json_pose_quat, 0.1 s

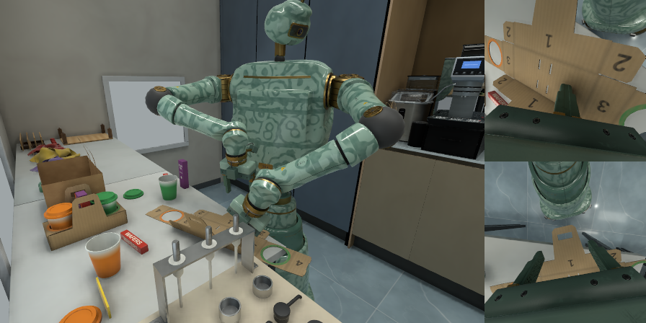R 296 -28 86, -17 0 -98, 1 100 0, 85. L 433 32 15, 0 -48 -88, 0 88 -48, 0. Base. Camera 967 355 456, -83 -46 -32, -49 87 1
{"right": {"position": [0.296, -0.028, 0.086], "rotation": [0.088, -0.003, -0.996, 0.001], "gripper": 0.085}, "left": {"position": [0.433, 0.032, 0.015], "rotation": [0.000, 0.002, 0.969, -0.248], "gripper": 0.000}, "base": [0.000, 0.000, 0.000]}

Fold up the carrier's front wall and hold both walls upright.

{"right": {"position": [0.284, -0.027, 0.078], "rotation": [0.097, -0.003, -0.995, 0.001]}, "left": {"position": [0.433, 0.031, 0.004], "rotation": [-0.002, 0.004, 0.970, -0.245]}}
